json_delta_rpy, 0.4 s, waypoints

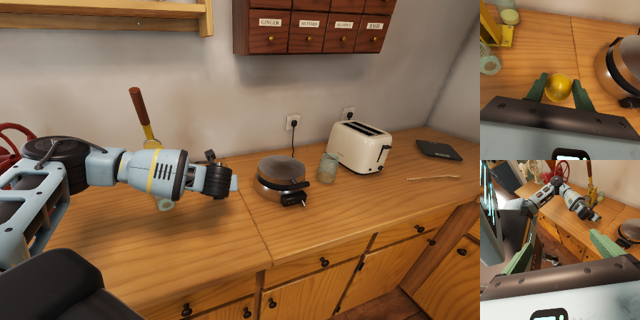R 313 -87 1482, -11 82 -56, 99 14 1, 110. L 559 350 1037, 64 41 -65, 53 -85 0, 48. Camera 111 41 1454, 77 39 -51, 46 -89 0

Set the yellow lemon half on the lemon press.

{"right": {"position": {"x": -0.2, "y": 0.0, "z": 0.1}, "rotation": {"roll": 0.0, "pitch": -0.1, "yaw": 0.0}}, "left": {"position": {"x": -74.7, "y": 122.0, "z": 62.0}, "rotation": {"roll": 0.8, "pitch": 0.2, "yaw": 21.9}, "grip": 0.35}}
